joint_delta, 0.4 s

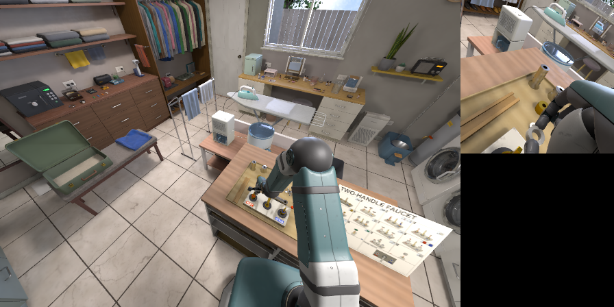R joints -21 48 119 -26 20, 534 210 131, -2 21 -98, 100 9 0, 9, tips 18 30 107, 18 62 108, 6 45 63. Torso joints 847. Base. Camera 16 199 941, 66 22 -71, 32 -95 0

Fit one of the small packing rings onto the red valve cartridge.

R498499514491501498t499500499i501496498m500500501 B500500500
